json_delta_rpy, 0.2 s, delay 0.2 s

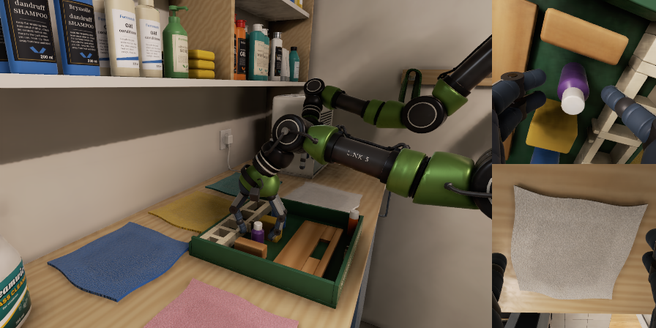R 620 -276 129, 0 0 -100, 9 -100 0, 126, tips 0 -75 146, 12 74 147, -12 74 147. L 613 142 60, 0 0 -100, 98 21 0, 52, tips 0 35 146, 12 -34 146, -12 -34 146. Base. Camera 371 696 386, 43 -86 -27, -89 -45 2

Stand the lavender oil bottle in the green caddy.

{"left": {"position": {"x": 1.0, "y": -0.4, "z": 0.0}, "grip": 0.37, "thumb": {"thumb_x": 0.0, "thumb_y": -4.3, "thumb_z": 0.0}, "index": {"index_x": 0.0, "index_y": 4.4, "index_z": -0.1}, "middle": {"middle_x": 0.0, "middle_y": 4.4, "middle_z": -0.1}}}
